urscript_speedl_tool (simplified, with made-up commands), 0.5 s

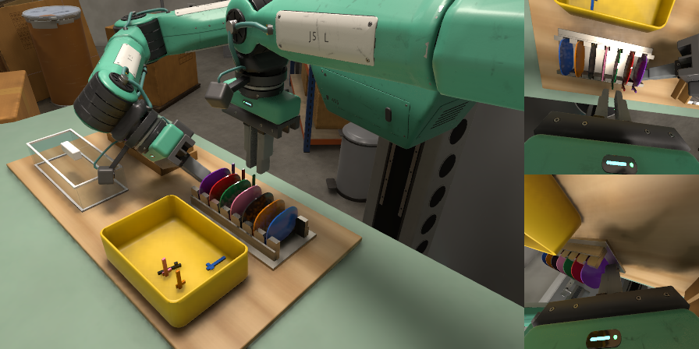R -80 376 535, 74 68 -6, -43 53 73, 0. L -5 318 511, -3 100 3, -72 -4 69, 12. Camera 1267, 0 56 83, 100 0 0

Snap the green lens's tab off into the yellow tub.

right: speedl(in_tool([0.000, 0.000, 0.000, 0.00, 0.00, 0.00]), a=5)
right: rq_move(254)
left: speedl(in_tool([-0.001, 0.001, 0.059, 0.00, 0.00, 0.02]), a=5)
left: rq_move(228)
